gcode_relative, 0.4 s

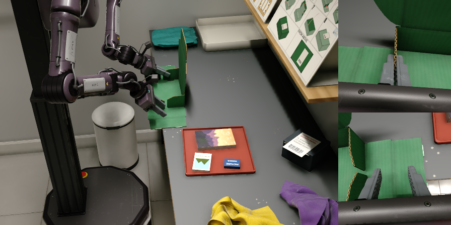R 343 -131 856, 63 12 -77, 2 -99 -14, 44. L 386 172 840, 84 3 -54, 3 -100 -2, 2. Base. Camera 276 -1600 1870, 5 82 -57, 100 -9 -4

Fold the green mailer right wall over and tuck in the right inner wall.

T1 G91 G1 X-27.9 Y-27.9 Z-2.1 A-5.0 B-14.9 C-0.8 S53.8
T2 G91 G1 X-0.4 Y-0.1 Z0.2 A0.0 B0.0 C0.0 S0.0
